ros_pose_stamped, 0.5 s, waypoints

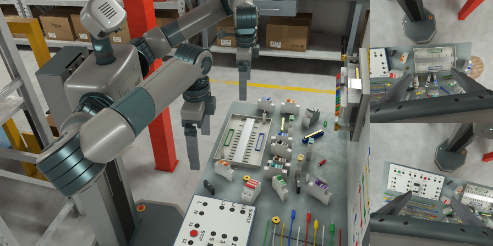R 434 -294 345, 0 1 -100, 0 100 1, 128. L 508 118 284, 0 1 -100, 0 100 1, 128. Base. Camera 623 -987 977, -25 76 -61, 97 24 -9
right_pose: {position: {x: 0.4340, y: -0.2940, z: 0.3447}, orientation: {x: 0.000, y: -1.000, z: -0.003, w: 0.001}}
right_gripper: {position: 0.1280}
left_pose: {position: {x: 0.5077, y: 0.1180, z: 0.2843}, orientation: {x: 0.000, y: -1.000, z: -0.003, w: 0.001}}
left_gripper: {position: 0.1280}
base: {forward: 0.0000, left: 0.0000, turn_left: 0.000}

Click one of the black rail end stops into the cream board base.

right_pose: {position: {x: 0.4344, y: -0.2908, z: 0.3453}, orientation: {x: 0.000, y: -1.000, z: 0.000, w: 0.002}}
left_pose: {position: {x: 0.5081, y: 0.1211, z: 0.2838}, orientation: {x: 0.000, y: -1.000, z: 0.000, w: 0.001}}
base: {forward: 0.0008, left: 0.0025, turn_left: -0.001}
